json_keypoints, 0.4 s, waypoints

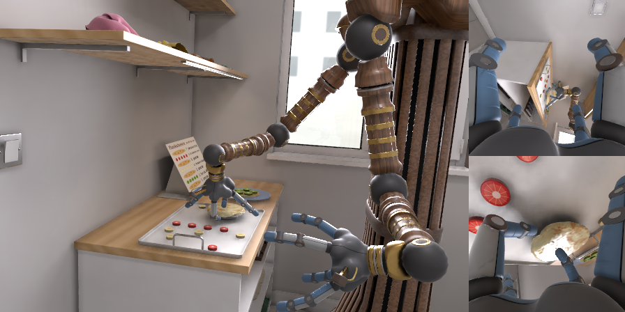R 552 -42 43, -3 -44 -90, -5 -89 44, 60, tips 0 -39 170, 143 0 160, 0 40 171, -146 0 158. L 239 561 142, 92 -31 -25, 39 62 67, 195, tips 0 110 179, 110 0 179, 0 -110 179, -110 0 179. Base. Camera 213 1417 512, 20 -97 -16, -98 -21 5
{"right": {"points": [555.4, 11.1, 150.3, 554.2, -6.5, 25.1, 550.4, -77.7, 60.4], "thumb": [0.0, -39.3, 170.5], "index": [143.1, 0.1, 160.2], "middle": [0.0, 39.9, 171.0], "ring": [-146.1, 0.0, 157.5]}, "left": {"points": [128.8, 598.1, 172.7, 281.4, 628.6, 215.1, 196.6, 494.1, 69.7], "thumb": [0.0, 109.7, 178.9], "index": [109.7, 0.0, 178.9], "middle": [-0.4, -110.0, 178.8], "ring": [-109.8, 0.0, 178.8]}, "base": [0.0, 0.0, 0.000]}

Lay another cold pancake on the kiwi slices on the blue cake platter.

{"right": {"points": [553.8, -3.7, 143.9, 553.2, -22.3, 18.9, 549.2, -93.2, 54.7], "thumb": [0.0, -39.4, 170.5], "index": [146.8, 0.0, 156.5], "middle": [0.0, 39.9, 170.3], "ring": [-146.5, 0.0, 157.4]}, "left": {"points": [129.0, 598.2, 172.4, 281.5, 628.7, 215.0, 196.9, 494.3, 69.5], "middle": [0.0, -109.8, 178.8]}, "base": [0.1, 0.0, 0.000]}
